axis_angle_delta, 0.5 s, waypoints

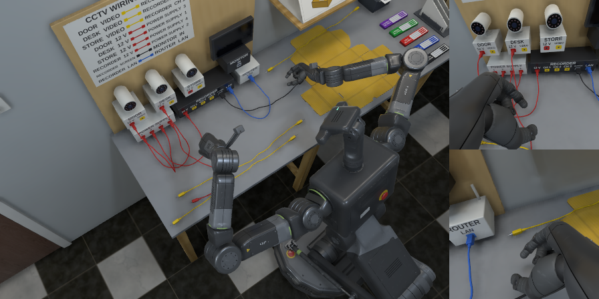R 587 -199 866, 40 61 -69, 81 -58 -5, 16, tips 15 25 124, 15 68 125, 6 44 74, -10 40 66, -22 39 59. L 465 297 1055, 12 -46 -88, -97 -24 0, 17, tips 15 -25 124, 15 -70 125, 6 -43 74, -10 -40 66, -21 -39 59. Base. Camera -46 664 2246, 36 -27 -89, -65 -76 -3

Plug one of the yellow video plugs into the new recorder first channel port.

right position: 12.5 -6.4 -1.0; rotation: -0.06 -0.06 1.00 35.0; gripper: 1.6; thumb: 0.0 0.0 0.0; index: 0.0 0.0 0.0; middle: 0.0 0.0 0.0; ring: 0.0 0.0 0.0; little: 0.0 0.0 0.0
left position: 0.1 0.0 0.0; gripper: 1.6; thumb: 0.0 0.0 0.0; index: 0.0 0.0 0.0; middle: 0.0 0.0 0.0; ring: 0.0 0.0 0.0; little: 0.0 0.0 0.0
base: 0.0 0.0 0.0
